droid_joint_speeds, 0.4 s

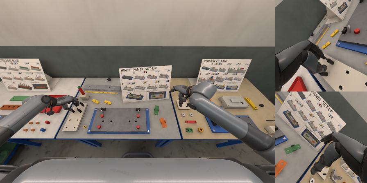R joints -4 65 -19 132 36 -59 34, 481 -264 190, 0 -1 -100, 97 26 -1, 96, tips 17 -13 122, 29 106 123, 6 107 125, -18 107 121. L joints -15 69 -2 100 88 -44 -35, 458 477 101, 0 0 -100, -86 51 0, 32, tips 16 -22 124, 26 -71 125, 6 -70 125, -13 -40 66. Torso joints 817. Base. Head 0 52. Camera 126 0 714, 61 0 -79, 0 -100 0

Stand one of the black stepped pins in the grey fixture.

[0.01, 0.00, -0.01, 0.00, 0.00, 0.00, 0.00, 0.00, 0.000, 0.000, 0.000, 0.000, 0.000, 0.000, 0.000, 0.000, 0.000, 0.000, 0.000, 0.000, 0.07, -0.15, -0.18, -0.09, -0.13, 0.11, -0.04, 0.68, 0.000, -0.003, 0.000, 0.000, 0.006, 0.000, 0.000, 0.004, 0.000, 0.000, 0.000, 0.000, 0.000, 0.000, 0.000, 0.000, 0.00, 0.00]
